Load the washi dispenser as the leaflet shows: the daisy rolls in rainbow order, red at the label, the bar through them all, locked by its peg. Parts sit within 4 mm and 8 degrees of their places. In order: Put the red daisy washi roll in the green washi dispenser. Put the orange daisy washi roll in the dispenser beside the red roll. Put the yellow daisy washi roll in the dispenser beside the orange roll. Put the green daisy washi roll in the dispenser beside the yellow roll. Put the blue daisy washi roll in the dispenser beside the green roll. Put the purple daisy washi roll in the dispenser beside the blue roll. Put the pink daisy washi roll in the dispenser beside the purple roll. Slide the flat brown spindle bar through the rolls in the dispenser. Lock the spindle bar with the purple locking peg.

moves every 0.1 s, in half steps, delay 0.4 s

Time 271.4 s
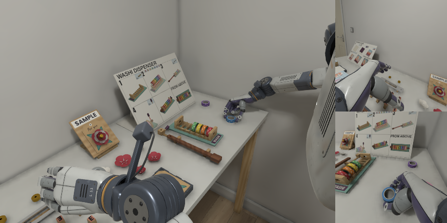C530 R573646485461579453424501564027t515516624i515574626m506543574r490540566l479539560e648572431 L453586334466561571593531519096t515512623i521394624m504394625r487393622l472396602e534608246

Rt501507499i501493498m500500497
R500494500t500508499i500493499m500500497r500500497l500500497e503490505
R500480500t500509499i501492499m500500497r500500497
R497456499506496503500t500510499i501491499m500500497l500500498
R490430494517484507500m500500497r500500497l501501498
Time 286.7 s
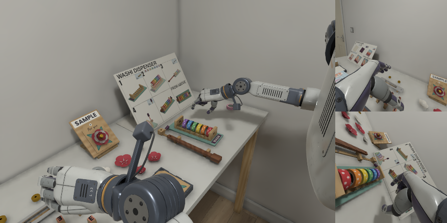C530 R539630482472589535409464519041t515508624i515585625m507543574r490540565l478539560e639596412 L453586334466561571593531519096t515512623i521394624m504394625r487393622l472396602e534608246

R572502556466584534500
R572504552468584538500e415530458
R572506552471584539500e446514481
R570502553476582540500e440512490
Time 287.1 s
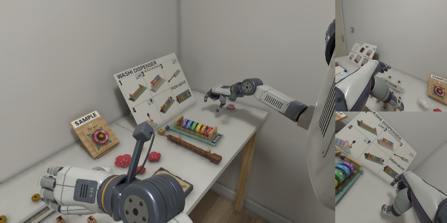C530 R553630493470592527443460572041t515508624i515585625m507543574r490540566l478539560e627608396 L453586334466561571593530519096t515512623i521394624m504394625r487393622l472396602e534608246

R571502555480584543500e401512490
R563508548484584545500
R553518539486582544500
R540536528490578544500
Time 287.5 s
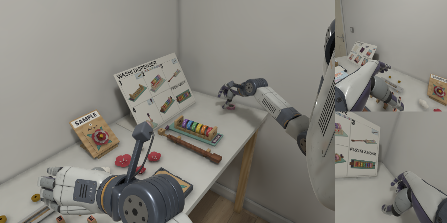C530 R568630504461588528502470595041t515508624i515585625m507543574r490540566l478539560e613613390 L453586334466561571593530519096t515512623i521394624m504394625r487393622l472396602e534608246

R529548520493572541500
R513548511495550528500
R500534504496526514500
hold
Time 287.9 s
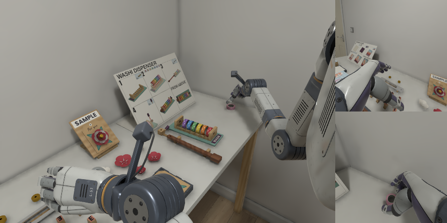C530 R580633513455578544559489580041t515508624i515585625m507543574r490540566l478539560e588612390 L453586334466561571593530519096t515512623i521394624m504394625r487393622l472396602e534608246

hold
R500500500500502500500
hold
R498502501500500500500
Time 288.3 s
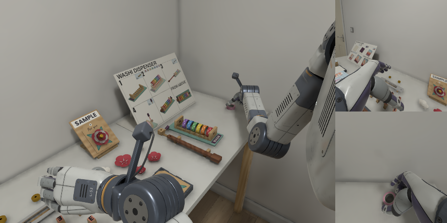C530 R581640514456573553577500564041t515508624i515585625m507543574r490540566l478539560e575609390 L453586334466561571593530519096t515512623i521394624m504394625r487393622l472396602e534608246

hold
hold
R497514499t500505500i500494500
R496530500
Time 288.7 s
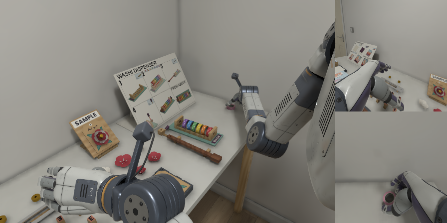C530 R581640514457573553578500563041t515508624i515585625m507543574r490540566l478539560e574609390 L453586334466561571593530519096t515512623i521394624m504394625r487393622l472396602e534608246

R497534499
R500526500t500504500i500495500
R500514500i500495500
R500506500t500503500i500495500
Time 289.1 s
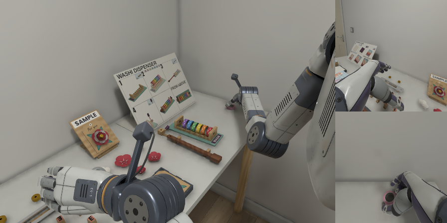C530 R581643514457573553577500563036t515512624i515581625m507543574r490540566l478539560e574609390 L453586334466561571593530519096t515512623i521394624m504394625r487393622l472396602e534608246

Rt500504500i500495500
Ri500495500
Rt500504500i500495500
Ri500497500
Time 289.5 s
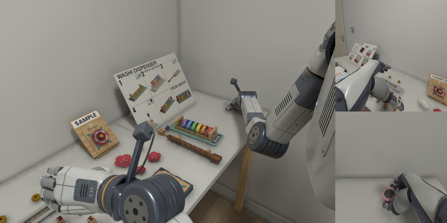C530 R581646514457573553577500563029t515515624i515575625m507543574r490540566l478539560e575609390 L453586334466561571593531519096t515512623i521394624m504394625r487393622l472396602e534608246

Rt500508499i501493499m500500497r500500497l501500498
Rt500509499
Rt500508499m500500497r500500497l501500497
R500494500t500505499i500495499m500500497r500500497
R500480500m500500497l500500498
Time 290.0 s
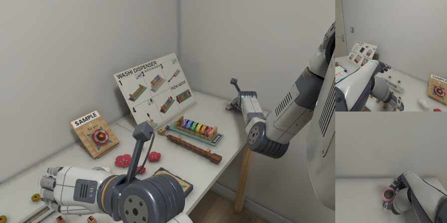C530 R581646514457573553577500563027t516516625i515573626m507543574r490540565l478539559e575609390 L453586334466561571593530519096t515512623i521394624m504394625r487393622l472396602e534608246

R497456499502490495500r500501498l500501498
R491430496503474485500
R483418489503454473500
R467422482507434462500t500506500i501494499e617524502
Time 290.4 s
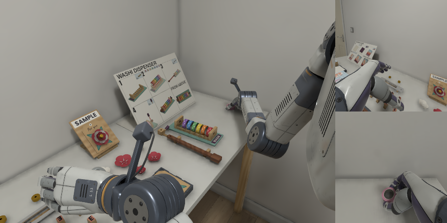C530 R581645514457573553577500563026t515517624i515572626m507544569r490540561l479539556e574609390 L453586334466561571593530519096t515512623i521394624m504394625r487393622l472396602e534608246

R451444472510422456500t500507500i501493499m500500499r500500499l500500499e642518504
R436470462513416454500t500508500i501492499m500501498r500501498e651506509
R427490454516416455500t500509499m500500497l500500498e651492518
R422498449520414457500t501510498i501491498m500500497r500501498l500501498
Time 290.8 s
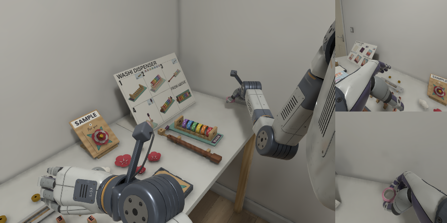C530 R577631512456579543556487582026t515517624i515572625m507544568r490541560l479540555e587612390 L453586334466561571593530519096t515512623i521394624m504394625r487393622l472396602e534608246

R423500447523414458500m500500497r499501498
R423500447526416461500m500501498l500501498
R423502447530416463500r500501498
R423502447531416465500
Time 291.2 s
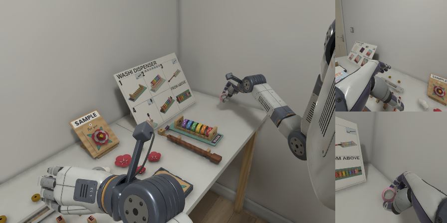C530 R564627503463588529497468595026t515517625i515572626m507544565r490542558l478541553e616612393 L453586334466561571593530519096t515512623i521394624m504394625r487393622l472396602e534608246

R423500447535416467500
R423500447538416470500
R425502446540416473500
R426502445541418475500
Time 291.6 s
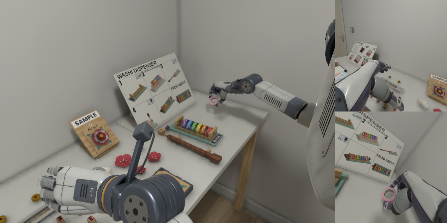C530 R549627493472592528439460568026t515517624i515572625m507545563r490543556l478542551e636601406 L453586334466561571593531519096t515512623i521394624m504394625r487393622l472396602e534608246

R431502449540422481500
R438502454537430484500e462370614
R447502461534438488500e448388592
R459500470531446490500e450420564
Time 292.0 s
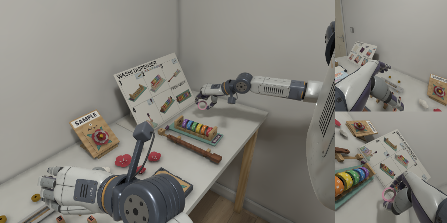C530 R534627482472588538407465512026t515517624i515572625m507545563r490543556l478542551e643581428 L453586334466561571593531519096t515512623i521394624m504394625r487393622l472396602e534608246

R470498482527456495500e467464532
R475498484523462496500e483520498
R473498480521462497500t500507500i500493499e491554480
R476502481526456497500t500506500i500494499m500500501r500499501l501500501
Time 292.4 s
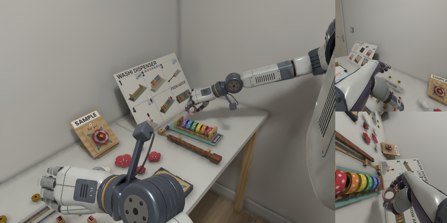C530 R522628474463582544409478464026t515517624i515572625m507545563r490543556l478542551e635560446 L453587334466561571593530519096t515512623i521394624m504394625r487393622l472396602e534608246

R474506482533446498500i501493499m500500502r500499502l501499502
R478510485532446501500t500508499
R485512490523462501500t500509499i501492499l500500501
R494510497512482500500t501510498i501491498m500500499r499501499l500501499
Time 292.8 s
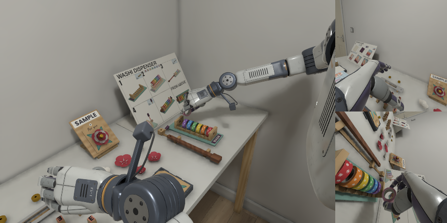C530 R517627470452576545422488438027t515517625i514572625m507545564r490543556l478542551e632567445 L453586334466561571593530519096t515512623i521394624m504394625r487393622l472396602e534608246

R500506500t501507499i501493499
Rt501505499i501495499m500499500r499500500l501500500
Rm500499502r500499502l501499502
hold
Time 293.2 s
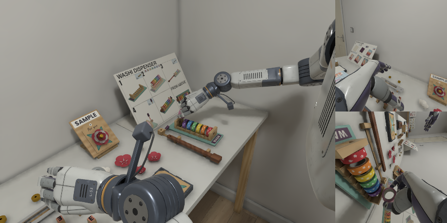C530 R514629468441568543442500419026t515517625i515572625m507545565r490542558l478541553e628574442 L453586334466561571593530519096t515512623i521394624m504394625r487393622l472396602e534608246

Rm500500502r500499502l500499502
hold
R500502500t500508499i500493499
R498516501i500492499m500500499r500501499l500500499
R496532502t501509499i501491499m500501498r500501498l500501498
R496540502i501490498m500500497r500501497
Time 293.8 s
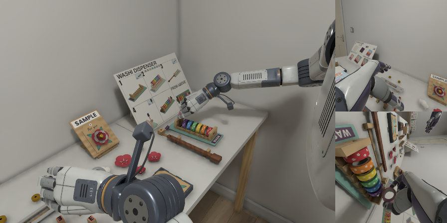C530 R514629468441568542442500418026t515517624i515573625m507544567r490541560l478540554e628575442 L453586334466561571593530519096t515512623i521394624m504394625r487393622l472396602e534608246

R496538502t500507500i501493499m500501498
R498532501t500505500i501495499m499500500r500499500l501500500
R500526500m500500502r500499502l501499501
R500518500m500499503l501499502
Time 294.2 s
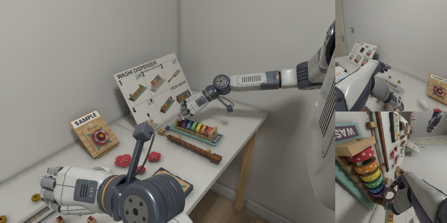C530 R513634468440568542442500418026t516517624i515572625m507545565r490542558l478541553e626578440 L453586334466561571593530519096t515512623i521394624m504394625r487393622l472396602e534608246

R500512500r500500502
R500506500
hold
hold
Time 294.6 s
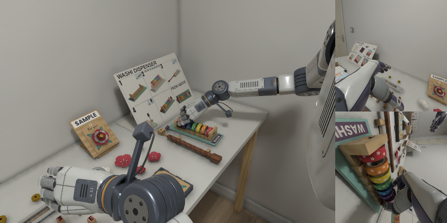C530 R513640468441568542442500418027t515517625i515572625m506544566r490541559l479540553e625582438 L453586334466561571593530519096t515512623i521394624m504394625r487393622l472396602e534608246

R501500502t500505499i500496499m500500501
R502502504t500502500i500499500m500500501
R502500504t500499500i500501500m500500499
R501494502t500497500i500503500m500500499
R501478502t500495500i500504500
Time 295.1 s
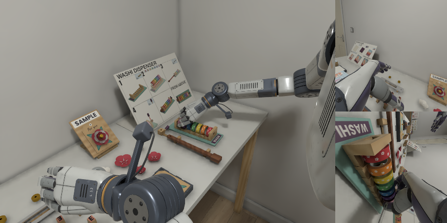C530 R513641468441568542442500418026t515517625i515572625m506544567r490541560l479540554e624582437 L453586334466561571593530519096t515512623i521394624m504394625r487393622l472396602e534608246

R501464502t500490500i500511500m500500503r500500502l500500502
R500458500t500494500m500500505r500498503l500499503e513468520
R501462497m500500506r500499505l501498503
R500476500r500499503l501499503
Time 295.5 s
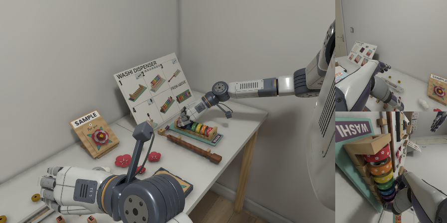C530 R513639469441568542442500418030t515514625i515575625m506544567r490541560l479540554e625582438 L453586334466561571593530519096t515512623i521394624m504394625r487393622l472396602e534608246

Rm500500503r500500502
Rr500500502
R500500500t500501500l500500501
Rr500500501
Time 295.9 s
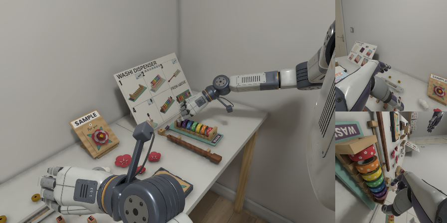C530 R513632469441568542442500419041t515508625i515585625m506544573r490540564l479538558e627576441 L453586334466561571593530519096t515512623i521394624m504394625r487393622l472396602e534608246

Rt499500500i500501500m500500501
Rt500495501i502506501m499501512
Rt500488501i505512501m498510532
Rt500483499i506518499m499539547
Rt500484497i506512499m501559538
Ri504509498m502546519
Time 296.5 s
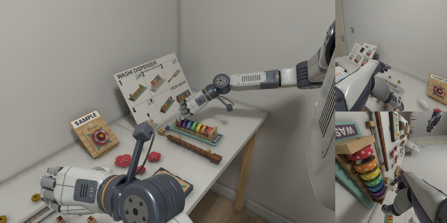C530 R513632469441568542442500418042t515508625i515587626m506543577r490540566l479539559e627576441 L453586334466561571593531519096t515512623i521394624m504394625r487393622l472396602e534608246

Rm502527502
Rm500512500
Rm500508500
hold
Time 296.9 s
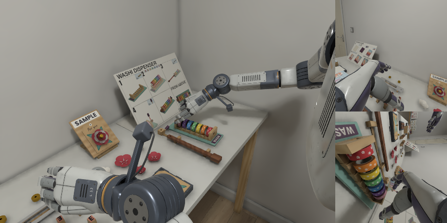C530 R513632469441568542442500418095t515489623i522604625m506595626r490540566l479539559e627576441 L453586334466561571593531519096t515512623i521394624m504394625r487393622l472396602e534608246

Re499520485
Re496544468
R499500498500500500500e490560453
Re486564449
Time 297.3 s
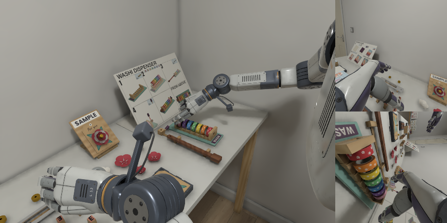C530 R513632469441568542442500418096t515487623i523606624m506606625r490540566l479539559e627576441 L453586334466561571593530519096t515512623i521394624m504394625r487393622l472396602e534608246

R500500500e479564445
Re472562445
R501500502e464558442
Re457556442
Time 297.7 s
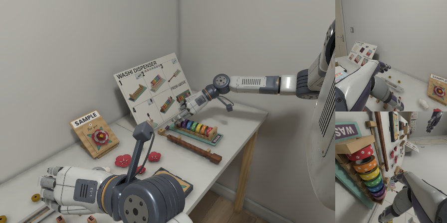C530 R513632469440568542442500418096t515487623i523606624m506606625r490540566l479539559e625586433 L453586334466561571593530519096t515512623i521394624m504394625r487393622l472396602e534608246

Re459546450
hold
hold
hold
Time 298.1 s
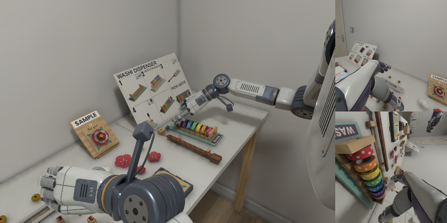C530 R514632469440568542442500418096t515487623i523606624m506606625r490540566l479539559e619598422 L453586334466561571593531519096t515512623i521394624m504394625r487393622l472396602e534608246

R500500500
hold
Rt500509502i500496501m500495500
R504496491499500498500t500518502i500488501m500488500
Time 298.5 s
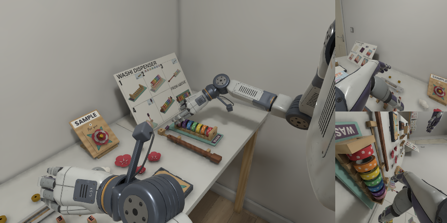C530 R513632469440568542442500418096t515487623i523606624m506606625r490540566l479539559e616601418 L453586334466561571593530519096t515512623i521394624m504394625r487393622l472396602e534608246

R509492479498502496500i500488501m500488500
R521492459497502495500t500512500i501488500m500488500
R531496440495504496500t500511500i501489500m500488500
R541498416494504494500t500507500i500488500m500488500e554512448
R549500398494504494500i500499500m500499500
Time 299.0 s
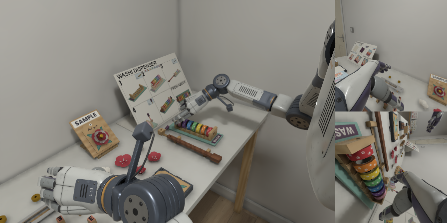C530 R514631468441569542442500418084t515499625i523598626m506599625r490540566l479539559e617601418 L453586334466561571593530519096t515512623i521394624m504394625r487393622l472396602e534608246

R552498387494502494500t500508500i500499500m500499500r500500498l500501499
R555500381494502494500t500499500i500499500m500499500r500501500l500501500
R555500381496502493500t500503500i500495500m500495500r500500499l500500499e568498417
R556500382496502493500t500498500i500497500m500497500r500500501l500500501e565494410
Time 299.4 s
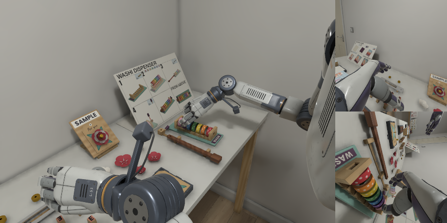C530 R520631454445572542440500420058t515511625i524584626m506584625r490540566l479539559e627603409 L453586334466561571593530519096t515512623i521394624m504394625r487393622l472396602e534608246

R553500389494502494500t500503500i500499500e558490414
R546504402494504494500t500507499i500498500m500497499r500500499l501500499
R536518423494504494500t500501500i500499500m500499500r500500501l501500500
R526532443494502494500t500497500m500498500
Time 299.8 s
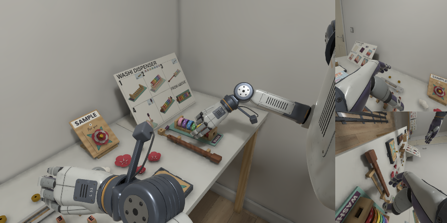C530 R532631431449576541439501421054t515514625i524582626m506583625r490540565l478539559e641603393 L453586334466561571593530519096t515512623i521394624m504394625r487393622l472396602e534608246

R516534466r500500501l500500501
R507528485
R502516495
hold
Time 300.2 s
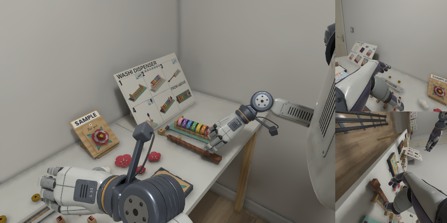C530 R540633413453579539437501423048t515518624i524581626m506581625r490540566l479539559e649600379 L453586334466561571593530519096t515512623i521394624m504394625r487393622l472396602e534608246

hold
hold
R500516500500502500500t500505500i500495500m500495500
R498532501e494504489
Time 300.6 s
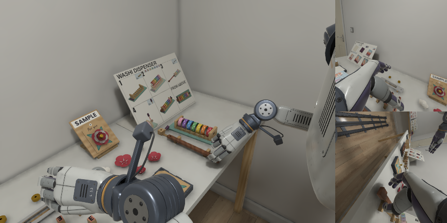C530 R542637409454580538437500423052t515513625i524581626m506580625r490540566l479539560e650600377 L453586334466561571593531519096t515512623i521394624m504394625r487393622l472396602e534608246

R500536500t500505500i500495500m500495500e494504489
R500528500t500505500i500494500m500495500e494504494
R500516500t500504500i500494500m500495500
Rt500504500i500494500m500495500
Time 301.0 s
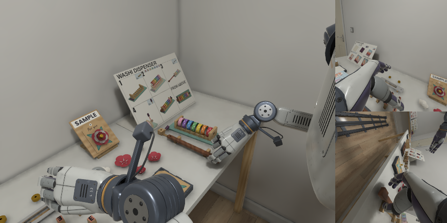C530 R542641410454580539436500423046t515516625i524577626m506577625r490540566l479539560e650600376 L453586334466561571593531519096t515512623i521394624m504394625r487393622l472396602e534608246

Rt500505500i500494500m500495500
Rt500505500i500494500m500495500
Rt500505500i500494500m500495500
Rt500505500i500494500m500495500
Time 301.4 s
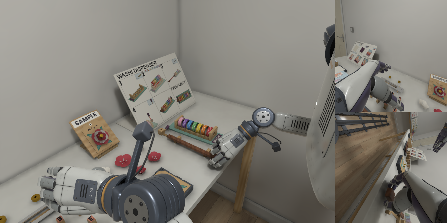C530 R542644410454580539436500423035t515521625i524570626m506571625r490540566l479539560e649600375 L453586334466561571593530519096t515512623i521394624m504394625r487393622l472396602e534608246

Rt500501500i500499500m500495500
Rt500508498i499496499m500497499r500500499
Rt502522493i498490496m500492496r500500497l500500498
Rt503534487i498484494m499487493l501500497
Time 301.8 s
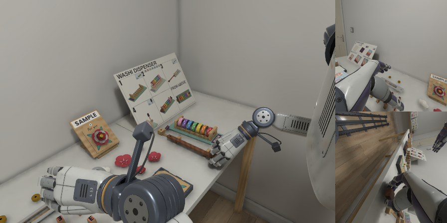C530 R542644410454580539436500423026t515525625i524565626m506566626r490540566l479539560e649600375 L453586334466561571593531519096t515512623i521394624m504394625r487393622l472396602e534608246

Rt504535486i498483494m499485493r500500497
Ri497482493m499484493r500500497l501501497
Rr500500497
R501494497r500500497l500500498
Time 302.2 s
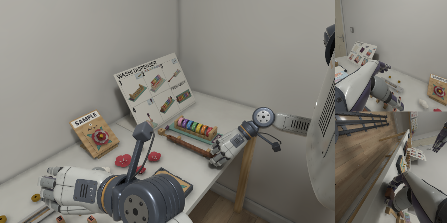C530 R542644410454580539436500423022t515527624i524564625m506565625r490540564l479539558e649600375 L453586334466561571593530519096t515512623i521394624m504394625r487393622l472396602e534608246

R501484497r500500497l500500498
R515470494
R533462486r500501497l500501498
R561464478498498501500e558452477
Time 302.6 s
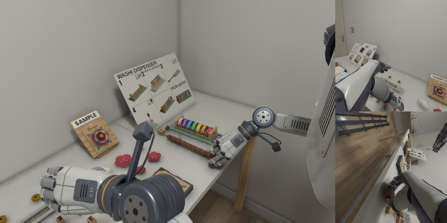C530 R542644410454580539436500423022t515527624i523564625m506564625r490540561l479540555e650600375 L453586334466561571593530519096t515512623i521394624m504394625r487393622l472396602e534608246

R586476473498496501500e578430468
R604490473501496502500r499501499l500501498e587410464
R610498476501496502500e585398463
R611502478501496502500e575392461
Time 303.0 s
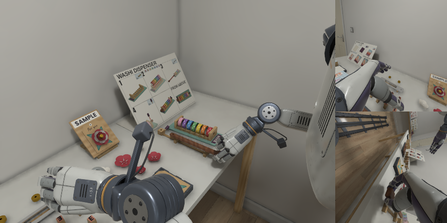C530 R548637407454580538436500423022t515527624i523564625m506564625r490541558l479541553e656595373 L453586334466561571593530519096t515512623i521394624m504394625r487393622l472396602e534608246

R609506479501496502500r500501499e556400453
R610514485500496500500e521436413
R609518495500496500500e485474385
R596518513501496502500e475498413
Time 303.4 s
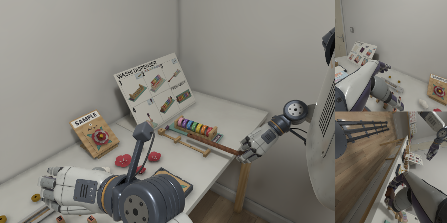C530 R569636402452579537439499421022t515527624i523564625m506564625r490542557l478541551e673576366 L453586334466561571593531519096t515512623i521394624m504394625r487393622l472396602e534608246

R575518537501496502500e490506478
R548516549e503510521
R527512545e504510528
R513506527
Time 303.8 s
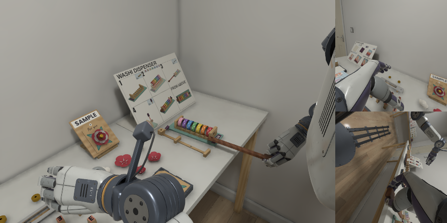C530 R590639401450579536441499419022t515527624i523564625m506564625r490542556l478542551e673567348 L453586334466561571593530519096t515512623i521394624m504394625r487393622l472396602e534608246

hold
hold
hold
hold
